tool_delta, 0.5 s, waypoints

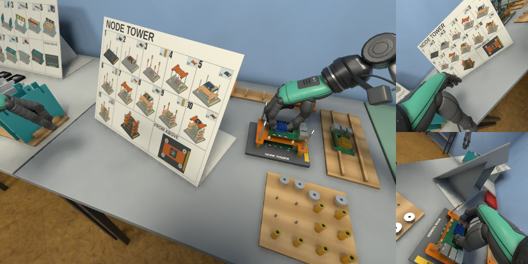R 209 341 346, -3 100 1, -96 -4 27, 21, tips 15 29 124, 24 65 125, 6 65 125, -10 43 56, -22 42 50. L -345 268 232, 0 100 0, -55 0 -84, 96, tips 15 12 123, 21 -106 124, 4 -106 125, -13 -107 122, -28 -104 102. Base. Head 5 34. Camera 416, -1 73 69, 100 2 0

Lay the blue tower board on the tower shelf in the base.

R501500505501501500485t501516495i499493498m500493498r500500500l500500500 L500500500 B500500500
